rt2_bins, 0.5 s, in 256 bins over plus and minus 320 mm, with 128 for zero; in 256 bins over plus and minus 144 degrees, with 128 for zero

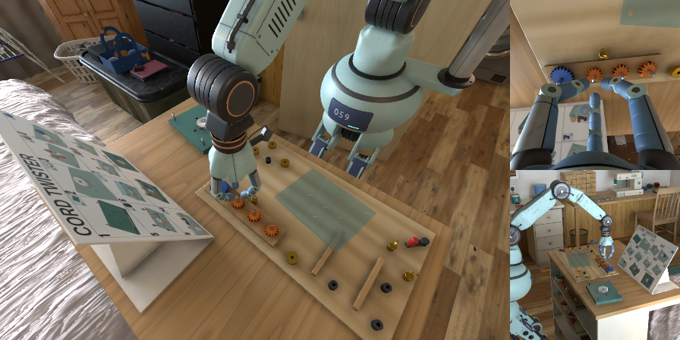R 554 -48 880, 1 0 -100, 61 79 1, 20, tips 0 -18 146, 16 9 147, -15 9 147. Base. Camera 741 173 1306, -47 -42 -78, -64 76 -2

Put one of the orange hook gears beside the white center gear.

0 127 128 118 128 128 123 220 128 128 128 128 128 128 128 128 128 128 128 128
